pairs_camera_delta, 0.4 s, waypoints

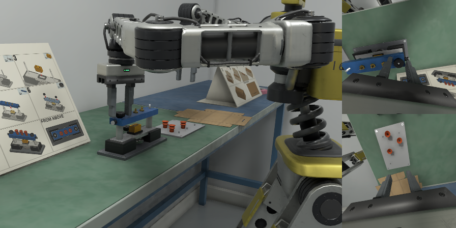R 49 -122 1314, -6 97 22, -89 -15 42, 40. L -128 -7 995, -5 98 21, -77 10 -63, 36. Base. Camera 331, 5 -97 -22

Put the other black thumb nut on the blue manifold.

R: position x=-52 y=+33 z=-23 rotation rx=+0.8 ry=-15.2 rz=-3.6 grip=-1 | L: position x=+22 y=-19 z=-45 rotation rx=+0.6 ry=-9.8 rz=-2.0 | base forward=+0 left=+0 turn_left=+0.0
